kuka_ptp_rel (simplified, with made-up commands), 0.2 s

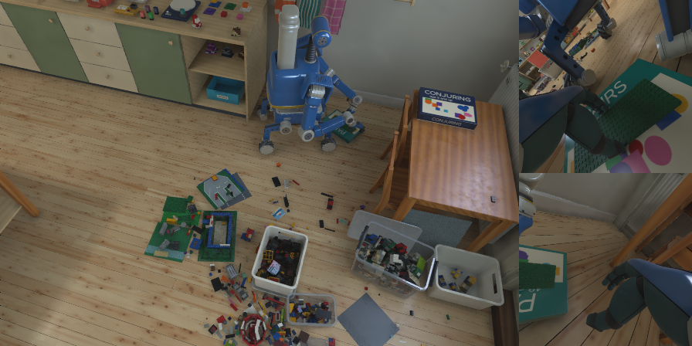R joints -13 16 -12 122 9 -68 18, 434 -190 181, 0 12 -99, 100 0 0, 60, tips 15 9 124, 21 84 125, 4 84 125. L joints 33 17 -53 63 76 -79 -104, 412 22 61, 0 -1 -100, 74 67 -1, 68, tips 14 -8 125, 21 -89 126, 4 -93 125. Torso joints 43. Base. Camera -421 -1990 2138, 4 59 -80, 100 -6 1

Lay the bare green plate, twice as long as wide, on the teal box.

L: PTP_REL {A1 -0.01, A2 0.03, A3 0.00, A4 0.08, A5 -0.01, A6 0.00, A7 0.04}
L: GRIP(89.3)
L: SET_thumb({thumb_x 0.3, thumb_y 4.9, thumb_z -0.1})
L: SET_index({index_x 0.0, index_y -3.9, index_z -0.3})
